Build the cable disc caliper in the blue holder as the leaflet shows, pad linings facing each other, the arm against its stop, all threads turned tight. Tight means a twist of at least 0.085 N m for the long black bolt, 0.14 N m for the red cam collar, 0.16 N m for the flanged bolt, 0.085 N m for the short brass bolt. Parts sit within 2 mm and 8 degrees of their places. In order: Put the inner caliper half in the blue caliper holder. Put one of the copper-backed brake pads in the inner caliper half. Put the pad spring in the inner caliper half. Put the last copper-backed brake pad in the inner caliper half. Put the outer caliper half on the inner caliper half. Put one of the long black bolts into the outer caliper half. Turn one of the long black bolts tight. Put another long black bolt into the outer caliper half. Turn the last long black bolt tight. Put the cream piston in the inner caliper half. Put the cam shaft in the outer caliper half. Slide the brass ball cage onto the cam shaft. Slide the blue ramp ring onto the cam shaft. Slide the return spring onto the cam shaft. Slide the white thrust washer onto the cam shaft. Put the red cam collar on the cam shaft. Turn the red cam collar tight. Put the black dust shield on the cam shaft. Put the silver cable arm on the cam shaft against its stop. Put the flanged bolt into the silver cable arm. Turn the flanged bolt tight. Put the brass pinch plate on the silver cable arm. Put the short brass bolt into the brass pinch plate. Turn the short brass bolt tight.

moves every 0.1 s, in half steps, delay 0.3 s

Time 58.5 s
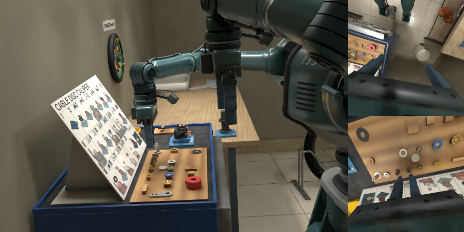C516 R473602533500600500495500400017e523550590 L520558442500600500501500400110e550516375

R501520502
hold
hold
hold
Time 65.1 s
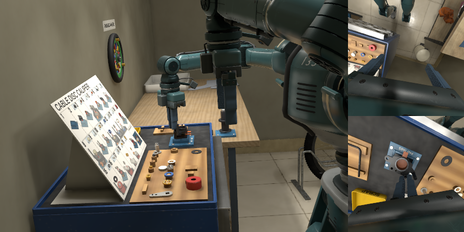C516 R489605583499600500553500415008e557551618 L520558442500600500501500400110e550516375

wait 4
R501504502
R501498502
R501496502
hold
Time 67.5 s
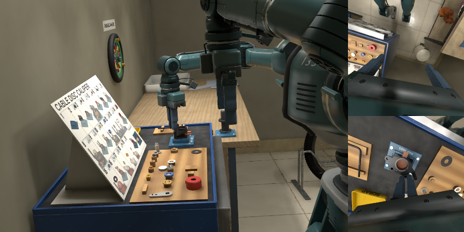C516 R489604584499600500553500416008e557552618 L520558442501600500501500400110e550516375

R500510500
hold
hold
hold
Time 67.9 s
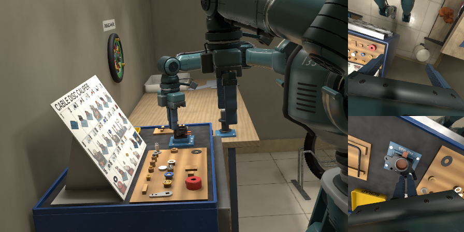C516 R489605583499600500553500415008e557552618 L521558442500600500501500400110e550516375

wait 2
R500504500
R501498502
R501496502
hold
R502502499
R500508500
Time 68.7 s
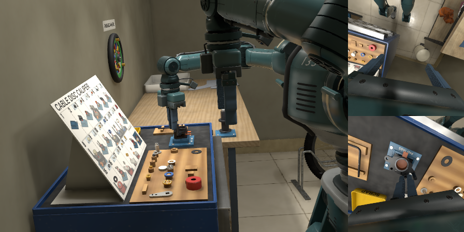C516 R489605583499600500553500415008e557552618 L520559442501600500501500400110e550516375

R501510502
R500508500
R500504500
hold
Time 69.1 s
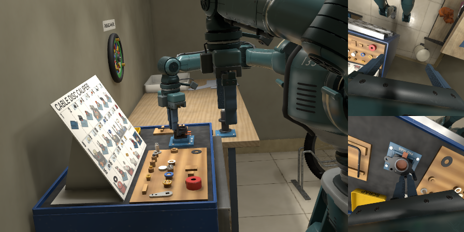C516 R489605583499600500553500416008e557552618 L520558442500600500501500400110e550516375

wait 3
R500502500500500500510
R500502500500500500505
hold
hold
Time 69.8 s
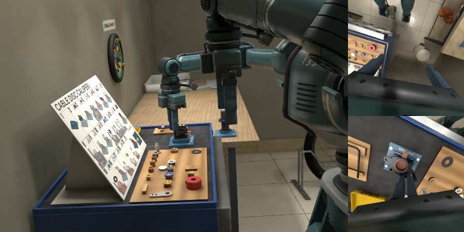C516 R489606583499600500553500415008e558552618 L521558442500600500501500400110e550516375

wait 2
R498490501
R498482501500492500500
R494486505500458500500
R486496509500422500500
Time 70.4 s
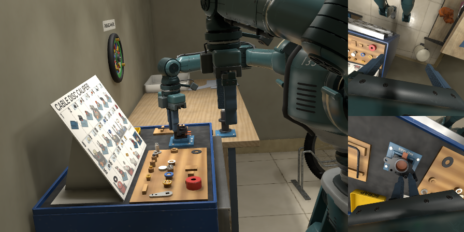C516 R489606583499600500553500416013e558552618 L520558442500600500501500400110e550516375

R478502508500402500500
R476504502502406499500e478496492
R482508497502440499500
R493512495500478500500
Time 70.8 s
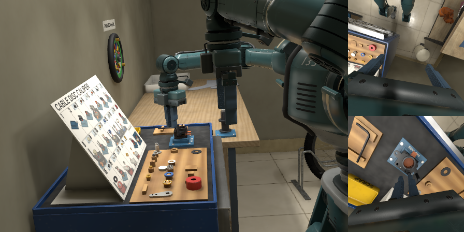C516 R487603585499600499582500442013e557552617 L520558442500600500501500400110e550516375

R502514499
R501512502
R504508499
R509504498
